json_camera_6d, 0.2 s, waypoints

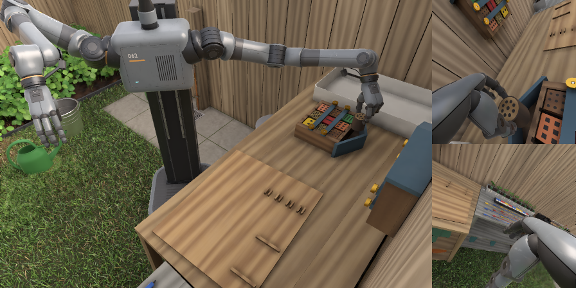R -486 -47 954, 6 73 68, 37 62 -69, 96, tips 17 -13 122, 29 106 123, 6 107 125, -18 107 121. L 592 -111 1238, 4 73 69, -18 -67 72, 30, tips 16 -14 124, 26 -75 125, 6 -45 63, -14 -43 56. Base. Camera 946, -5 -73 -68
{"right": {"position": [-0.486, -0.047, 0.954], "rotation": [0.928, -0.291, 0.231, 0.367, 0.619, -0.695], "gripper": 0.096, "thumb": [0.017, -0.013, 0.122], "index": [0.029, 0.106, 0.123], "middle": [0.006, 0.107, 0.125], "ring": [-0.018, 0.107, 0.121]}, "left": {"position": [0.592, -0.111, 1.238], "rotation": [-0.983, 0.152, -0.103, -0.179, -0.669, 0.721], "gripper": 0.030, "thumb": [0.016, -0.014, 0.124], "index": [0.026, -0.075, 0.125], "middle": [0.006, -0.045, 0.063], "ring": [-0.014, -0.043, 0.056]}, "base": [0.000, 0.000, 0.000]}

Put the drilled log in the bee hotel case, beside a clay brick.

{"right": {"position": [-0.488, -0.047, 0.955], "rotation": [0.931, -0.284, 0.230, 0.361, 0.620, -0.697], "gripper": 0.096, "thumb": [0.017, -0.013, 0.122], "index": [0.029, 0.106, 0.124], "middle": [0.006, 0.107, 0.125], "ring": [-0.018, 0.107, 0.121]}, "left": {"position": [0.592, -0.108, 1.241], "rotation": [-0.982, 0.159, -0.100, -0.181, -0.670, 0.720], "gripper": 0.016, "thumb": [0.019, -0.026, 0.123], "index": [0.025, -0.063, 0.123], "middle": [0.006, -0.045, 0.063], "ring": [-0.013, -0.043, 0.056]}, "base": [0.000, 0.000, 0.000]}
